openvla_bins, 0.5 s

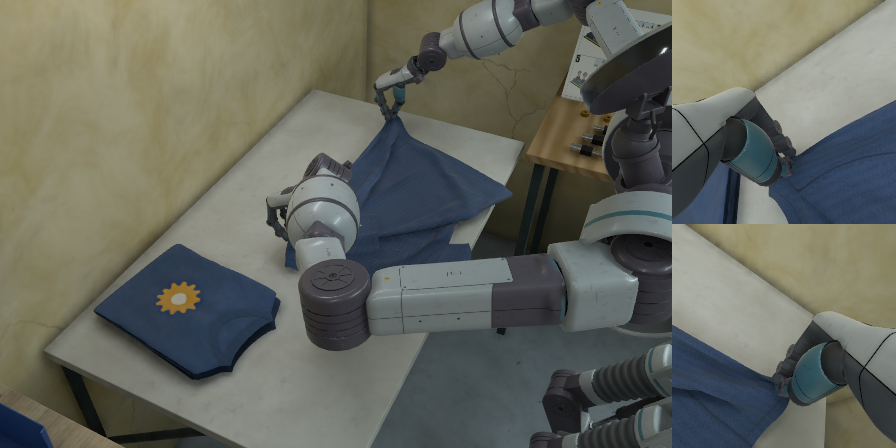R 162 -337 2071, 1 75 66, -89 -29 34, 0, tips 20 49 153, 30 58 154, 6 63 153. L -112 17 1671, 1 75 66, 89 29 -34, 0, tips 22 -42 154, 31 -62 155, 6 -60 153. Base. Camera 1989, -1 -75 -66

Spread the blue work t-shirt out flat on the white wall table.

128 128 128 128 128 128 0 128 128 128 128 128 128 128 128 128 128 128 128 128 128 128 0 128 128 128 128 128 128 128 128 128 128 128 128
